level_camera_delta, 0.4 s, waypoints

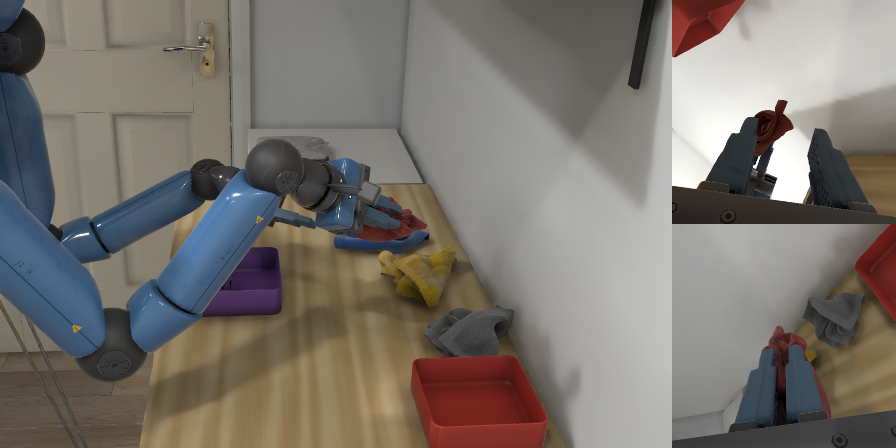R 95 512 1112, 72 50 48, -10 76 -64, 11. L -17 578 1282, 86 -2 -52, 34 -72 60, 45. Base. Camera 1590, 1 43 90, 100 -3 0

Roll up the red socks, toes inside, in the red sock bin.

R493502499500500500496 L506499496475513519500 B500500500
